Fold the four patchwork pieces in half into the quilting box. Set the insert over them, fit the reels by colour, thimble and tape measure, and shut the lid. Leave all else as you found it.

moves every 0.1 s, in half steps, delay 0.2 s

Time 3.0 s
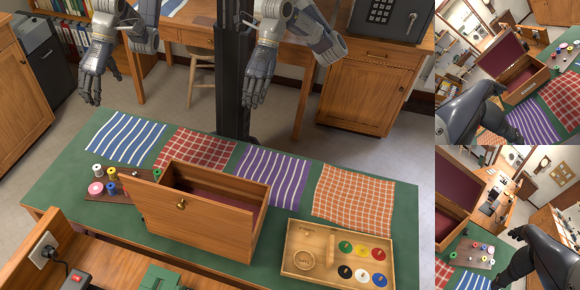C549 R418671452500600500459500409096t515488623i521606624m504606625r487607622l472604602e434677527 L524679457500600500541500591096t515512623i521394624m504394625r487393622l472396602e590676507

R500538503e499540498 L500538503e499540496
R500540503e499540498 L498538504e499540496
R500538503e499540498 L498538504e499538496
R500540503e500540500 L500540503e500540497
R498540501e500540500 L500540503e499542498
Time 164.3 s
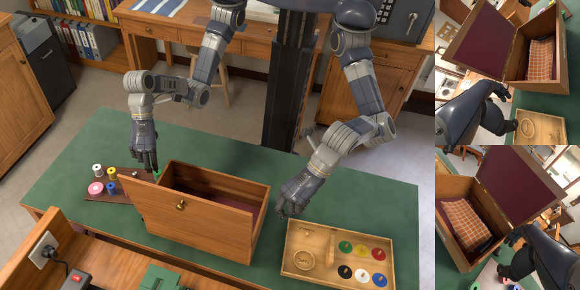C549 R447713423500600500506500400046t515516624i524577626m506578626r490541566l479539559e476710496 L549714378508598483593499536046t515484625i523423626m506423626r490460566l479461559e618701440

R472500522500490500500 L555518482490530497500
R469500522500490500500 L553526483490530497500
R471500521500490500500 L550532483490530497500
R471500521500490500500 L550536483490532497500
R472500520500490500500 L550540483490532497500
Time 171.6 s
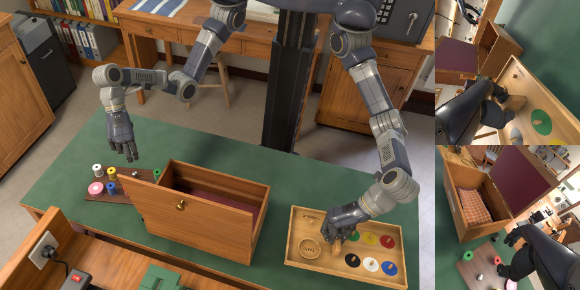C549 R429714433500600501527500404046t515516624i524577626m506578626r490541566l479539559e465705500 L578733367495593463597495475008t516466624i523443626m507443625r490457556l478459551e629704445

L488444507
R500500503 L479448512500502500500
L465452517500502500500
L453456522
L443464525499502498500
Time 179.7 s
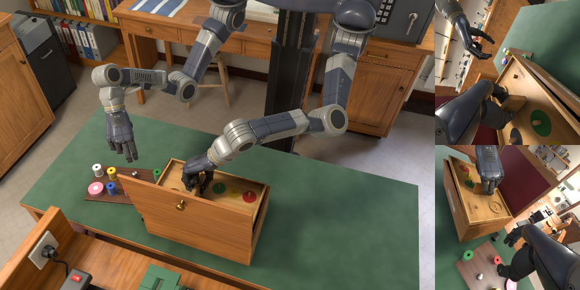C549 R429714434500600500527500404046t515516624i524577626m506578626r490541566l479539559e465705500 L481720400491593464593495463008t515466624i523443626m506443625r490457556l478459551e577689437

hold
hold
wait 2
L503496500502498499500
L503496500504498499500
L501496502504500499500
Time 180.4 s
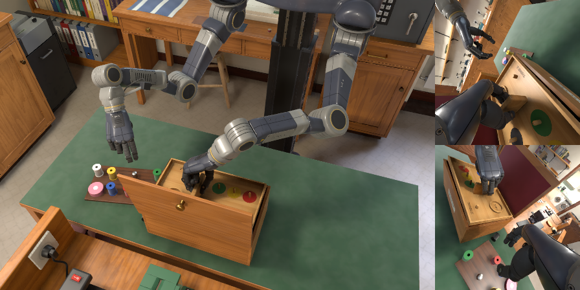C549 R429714434500600500527500404046t515516624i524577626m506578626r490541566l479539559e465705500 L482720400491593464593495464008t515466624i523443626m506443625r490457556l478459551e577689437

L501498502504500499500
L501496502504500499500
L503496500504500499500
L503498500
L503500500
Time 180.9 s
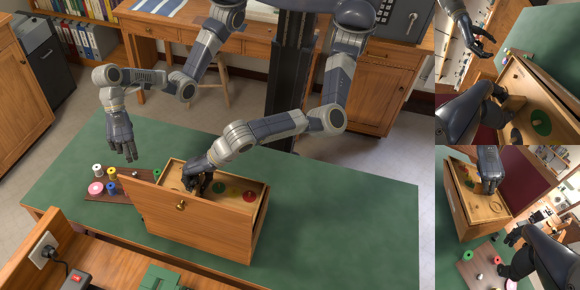C549 R429714434500600500527500404046t515516624i524577626m506578626r490541566l479539559e465705500 L481720400492594468593496465008t515466624i523443626m506443625r490457556l478459551e576688437

L502500499
hold
L503498500
L503498500
L503502500498500501500
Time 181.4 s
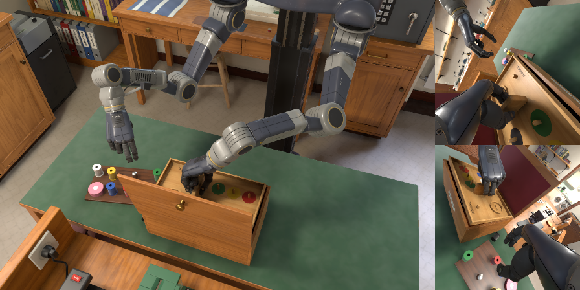C549 R429714434500600500527500404046t515516624i524577626m506578626r490541566l479539559e465705500 L481720399492595469593496465008t515466624i523443626m506443625r490457556l478459551e575688437

L504504502
L504504502497500500500
L504504502
L502504503
L504504502498500501500
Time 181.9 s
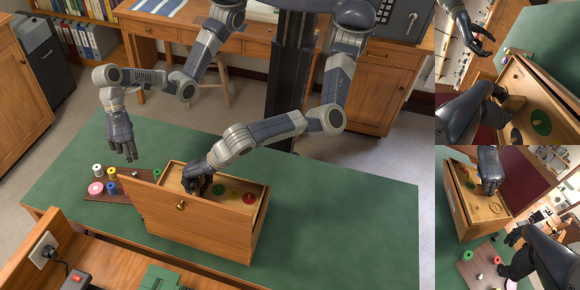C549 R429714434500600500527500404046t515516624i524577626m506578626r490541566l479539559e465705500 L481722399492594467593496465008t515466624i523443626m506443625r490457556l478459551e576688438

L502504503
hold
L504500502
hold
hold
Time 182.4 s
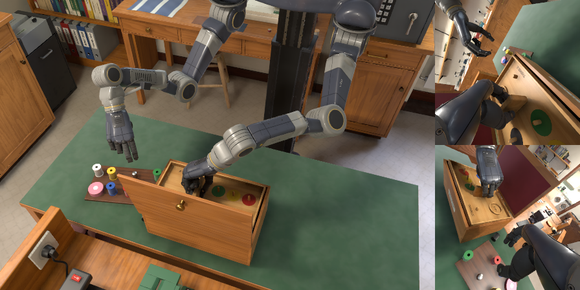C549 R429714434500600500527500404046t515516624i524577626m506578626r490541566l479539559e465705500 L481723399491594467593496465008t515466624i523443626m506443625r490457556l478459551e576690438

L502496503
L502500503498500501500
L504504505
L504508505497502500500
L504508505
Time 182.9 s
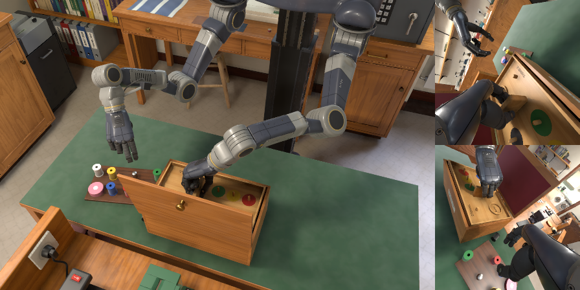C549 R429714434500600500527500404046t515516624i524577626m506578626r490541566l479539559e465705500 L481724400491594466593496465008t515466624i523443626m506443625r490457556l478459551e577691438

L504508505497500500500
L504508505496500501500
L502508503
L502508503
L502508503
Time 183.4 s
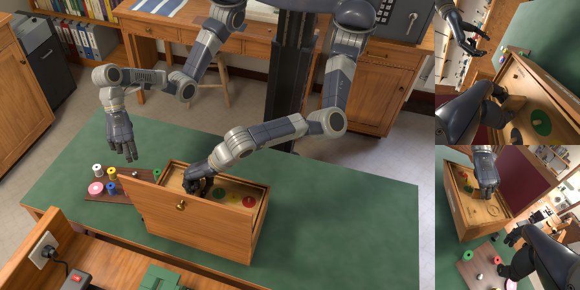C549 R429714434500600500527500404046t515516624i524577626m506578626r490541566l479539559e465705500 L481727400490593464593495464008t515466624i523443626m506443625r490457556l478459551e578693439

L502508503
L504508502
L504508502
L504508502
L502508503
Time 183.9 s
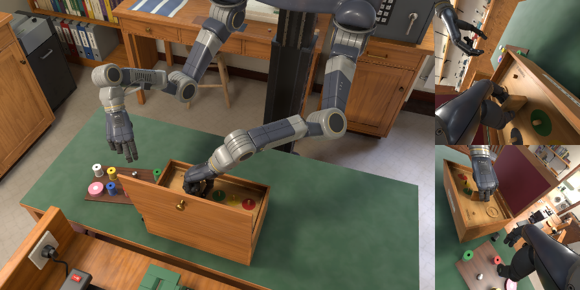C549 R429714434500600500527500404046t515516624i524577626m506578626r490541566l479539559e465705500 L481730400490593464593496464008t515466624i523443626m506443625r490457556l478459551e578694439

L502508503
L501508502
L503508500
L504508502
L504508502498500501500
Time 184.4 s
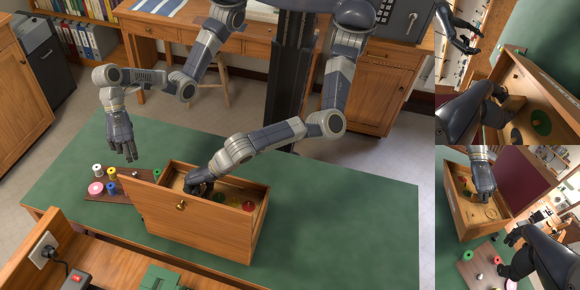C549 R429714434500600500527500404046t515516624i524577626m506578626r490541566l479539559e465705500 L481733400490593464593496464008t515466624i523443626m506443625r490457556l478459551e578695440

L502508503
L502510503
L504510502
L503506500
L503508500
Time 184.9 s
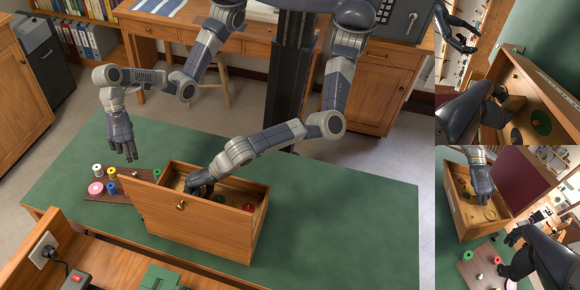C549 R429714434500600500527500404046t515516624i524577626m506578626r490541566l479539559e465705500 L481736400490593463593496464008t515466624i523443626m506443625r490457556l478459551e578697441

L503510500t504467484i497517493m499515492
L503498500500500500500
hold
hold
Li497516493m496516492
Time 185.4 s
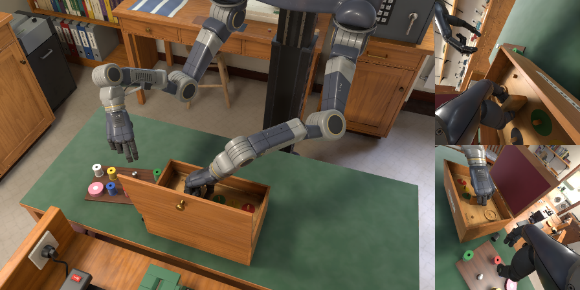C549 R429714434500600501527500404046t515516624i524577626m506578626r490541566l479539559e465705500 L481736400489592463593496464008t516466624i524443626m509443625r490457556l478459551e578697441

hold
Lt504467484m498515492
L503500500t504471488i496514494m503511495
Lt502486496i498506498m502506498
Lt499500500i500499500m499500500
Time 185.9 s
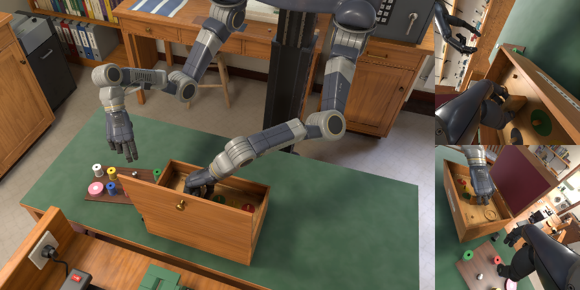C549 R429714434500600500527500404046t515516624i524577626m506578626r490541566l479539559e465705500 L481736400489592463593496464008t516466624i525443626m503443625r490457556l478459551e578697441

Lt499502500i501499500m498499500
Lt500503500i501497500m499497500
Lt500503500i500496500m499496500
Lt500508499i501489499m500490499r500502502l500501502
L502498503500500500500t500507500i499491500m502491500r500502506l500501503
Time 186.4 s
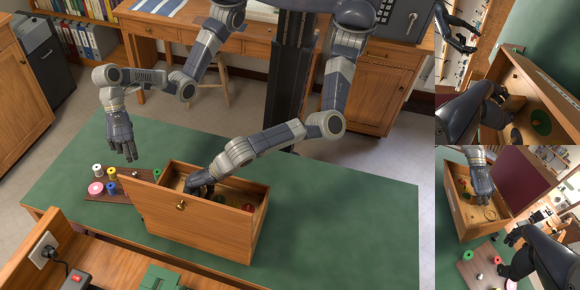C549 R429714434500600500527500404046t515516624i524577626m506578626r490541566l479539559e465705500 L481736400490592463593496464014t515469624i525440626m501441626r490457556l478459551e578697441

Lt500505500m503493500r500500505l501503504
Lt500501500m504498500r500501503l501501505
Lm503499500r500500502
Lr500500502l500500503
Lr499499503
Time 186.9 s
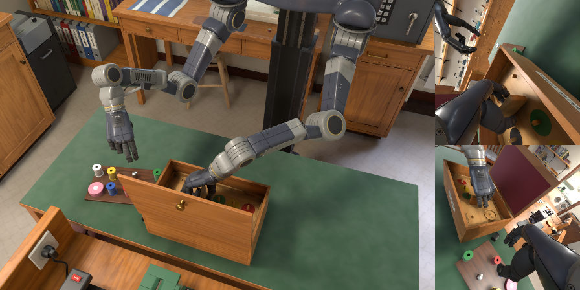C549 R429714434500600500527500404046t515516624i524577626m506578626r490541566l479539559e465705500 L481737400490592463593496464030t515476624i524430626m505431625r490459562l479461557e578697441

Lr500500502l500500502
Lr500500502
hold
Lr500501501
Lr500501501
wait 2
R502500496499502498500t500496500i500504500m500504500 L504480502
R501504489499504496500 L503458500
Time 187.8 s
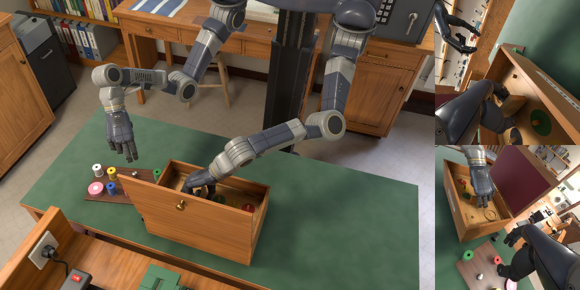C549 R429714434500600500527500404046t515516624i524577626m506578626r490541566l479539559e465705500 L481736400490592463593496464030t515476624i524430626m506431625r490460566l478461560e578697441

R504508482499508496500 L503438500
R503512478498510494500 L502428503
R501514476497510492500 L501432502
R501514476497512492500 L503446500
R504516476498512491500 L512462498503500498500
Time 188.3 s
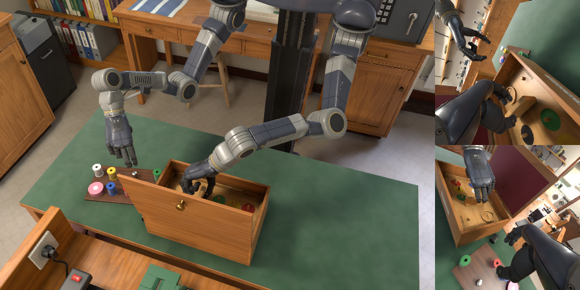C549 R429716430504600499522499402054t515513624i524581626m506581626r490541566l479539559e466705499 L481725400490592463593496464030t515476624i524430626m506431625r490460566l478461560e578693439

R505518478499510493500 L524472491504500499500
R503518478498510494500 L540480483506500501500
R504518479497512492500 L558482477507500499500
R505520481497512492500 L572484471506500498500e542494485
R505520481497510492500 L576486468506500498500
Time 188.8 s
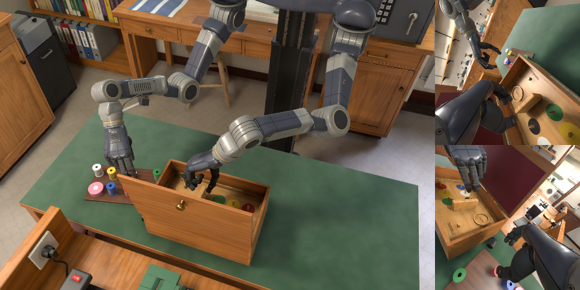C549 R429721423512599497512496401054t515513624i524581626m506581626r490541566l479539559e467704498 L486715398490593466593497464030t515476624i524430626m506431625r490460566l478461560e579689436

R504520479497510492500 L578488466506500498500
R505520481498510494500 L578492469507500499500
R504522482498510494500 L573496470
R505522483497512492500 L569498471504500499500
R506522482497512492500 L563498473506500498500
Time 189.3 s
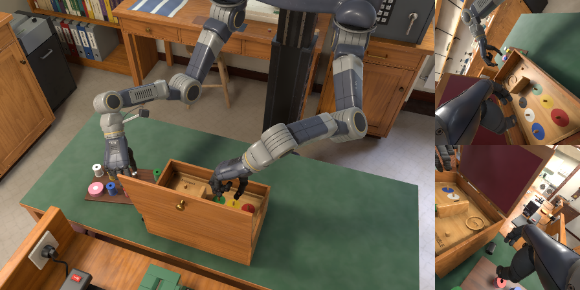C549 R430728416519598493500493400054t515513624i524581626m506581626r490541566l479539559e469705497 L508712389491596472593498464030t515476624i524430626m506431625r490460566l478461560e594690433

R506524482497510492500 L560500473506500498500
R506526485497510492500 L562502472
R504526486498510494500 L562502472504498499500e526490495
R507528487498510494500 L562504472504498499500e525488493
R507528487498510494500 L562504472504500499500
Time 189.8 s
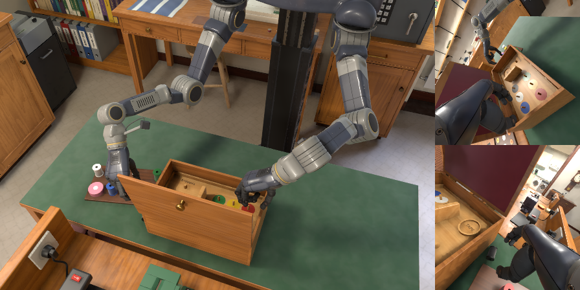C549 R432735411525596488490491401054t515513624i524581626m506581626r490541566l479539559e471706496 L525712381492597476593499464030t515476624i524430626m506431625r490460566l478461560e601689432

R507530487497508492500 L559508471504500499500
R506530488497508492500 L557510472504500499500
R505526491498508494500 L548508477504500499500
R505518493 L536506484
R504508499499502498500 L518502494
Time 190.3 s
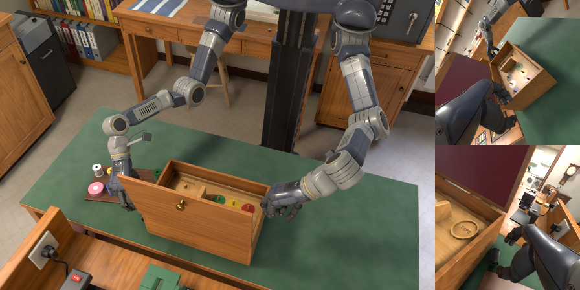C549 R433742407530594485482490402054t515513624i524581626m506581626r490541566l479539559e473707496 L539714373492598480593500464030t515476624i524430626m506431625r490460566l478461560e606687432

hold
hold
hold
hold
hold
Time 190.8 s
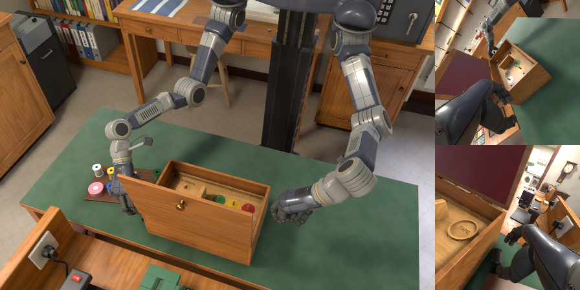C549 R434745406532593483479490403054t515513624i524581626m506581626r490541566l479539559e473708496 L544715371493598481593500464030t515476624i524430626m506431625r490460566l478461560e607686431

L500500503
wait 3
R501500502
R503504500
R503508500 L500498503
R506510501
R506508501500498500500
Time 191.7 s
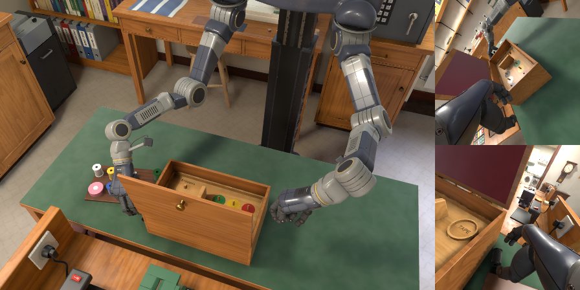C549 R434746406532593483479490403054t515513624i524581626m506581626r490541566l479539559e473708496 L544715371493598481593500464030t515476624i524430626m506431625r490460566l478461560e607686431

R506508501
R503508500
R504510502
R506508501500498500500
R506508501
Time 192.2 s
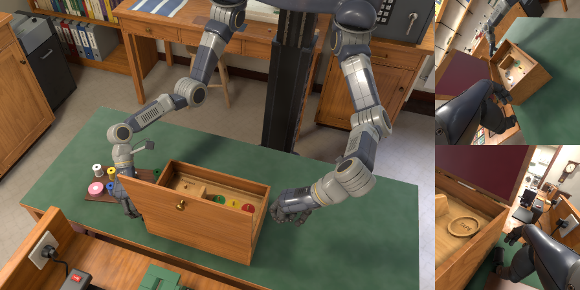C549 R435749405532593484480490403054t515513624i524581626m506581626r490541566l479539559e474708496 L543715371493598481593500464030t515476624i524430626m506431625r490460566l478461560e607686431

R504508499
R504510499498498501500
R504508499
R504508502
R504510502
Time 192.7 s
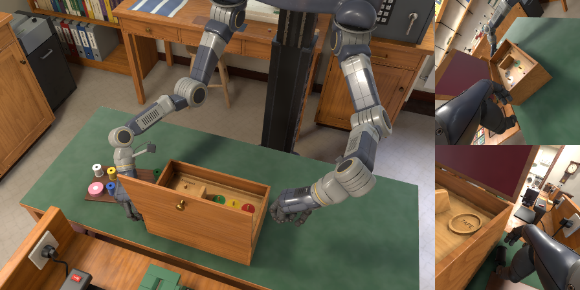C549 R436752404532593484482489402054t515513624i524581626m506581626r490541566l479539559e474708496 L543715371493598481593500464030t515476624i524430626m506431625r490460566l478461560e607686431

R506510501500498500500
R504508499
R504508499
R504508502500498500500
R504506502
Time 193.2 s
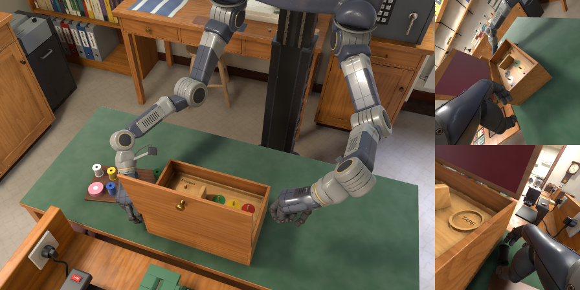C549 R437755404532593484483489402054t515513624i524581626m506581626r490541566l479539559e474708496 L543715371493598481593500464030t515476624i524430626m506431625r490460566l478461560e607686431

R504504502
hold
R502504503
hold
Rt500504500i500497500m500496500
Rt500513500i500488500m500488500
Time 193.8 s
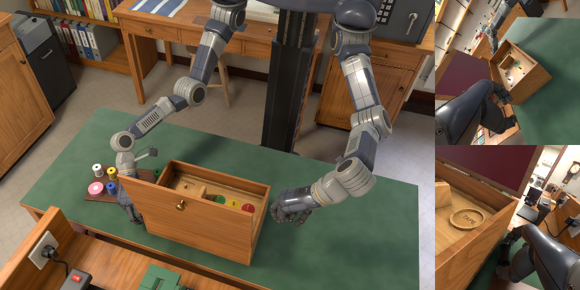C549 R437756404532593485484490402054t515512624i524581626m506581626r490541566l479539559e473707495 L544715371493598481593500464030t515476624i524430626m506431625r490460566l478461560e607686431

Ri500488500m500488500
Ri500487500m500487500
Rt500499500i500499500m500499500
Rt501506499i500498499m500498499r500500499
Rt501513497i499496498m500496497r500500497l500500497
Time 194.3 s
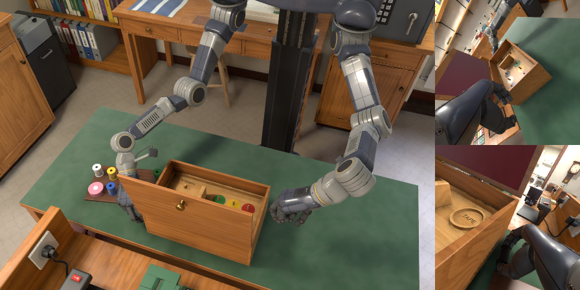C549 R437756404532593485484489402037t515518625i524570626m507570627r490541566l479539559e473707495 L543715371493598481593500464030t515476624i524430626m506431625r490460566l478461560e607686431

Rt501516497i499494498m499494497
Rt501514497i499493499r500500497
Rt501514497i499491498m500492498r500500497l501500498
Rl501501498
Rr500500497l501501498
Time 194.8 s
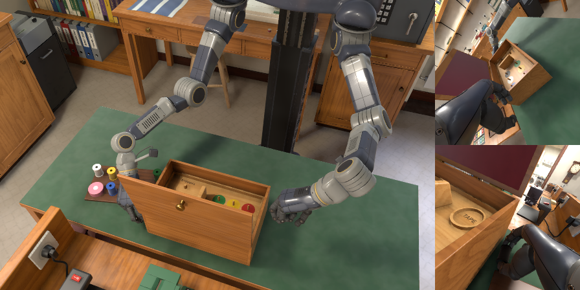C549 R437756404532593485484489402035t515521624i524571625m506571625r490541563l479540556e473707495 L544715371493598481593500464030t515476624i524430626m506431625r490460566l478461560e607686431

Rr500500497l500500498
hold
Ri499492499m499493498r500501497l500500498
hold
hold
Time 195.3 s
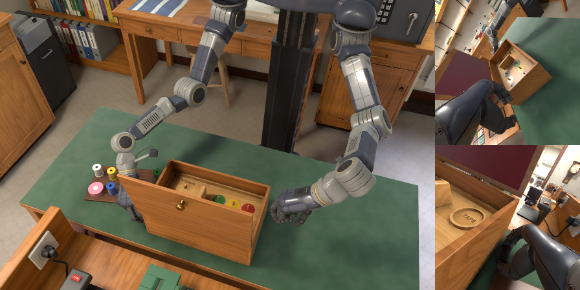C549 R437756404532593485484489402034t515521624i524570625m507570625r490540559l479540553e473707495 L543715371493598481593500464030t515476624i524430626m506431625r490460566l478461560e607686431

R497480505501498502500r499501499l500501499
R493462511500496503500
R488450517499494506500
R487448526501492507500t500515497r500501499l500501499
R489452534499484511500
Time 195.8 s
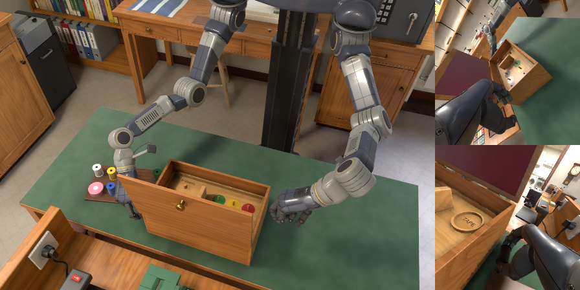C549 R436751405531594485486489402035t515521624i523570626m506570625r490542557l478541552e473707496 L543715371493598481593500464030t515476624i524430626m506431625r490460566l478461560e607686431

R492464542498476514500
R496474549498472517500
R498476555498472517500
R503478562500472516500
R505482565498474514500
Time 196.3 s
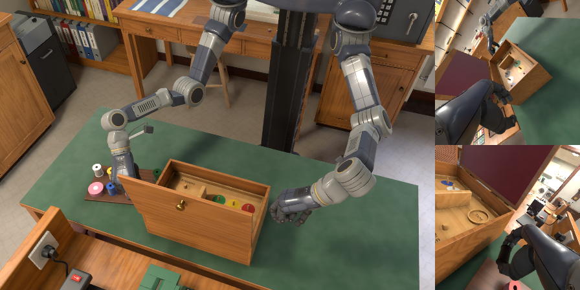C549 R433741415520597489506487401034t515521624i523570626m506570625r490543556l478542551e472709499 L543715371493598481593500464030t515476624i524430626m506431625r490460566l478461560e607686431

R508488565497474515500
R513492561497472515500
R515494557497472515500
R518498555494472515500
R519502554493474513500
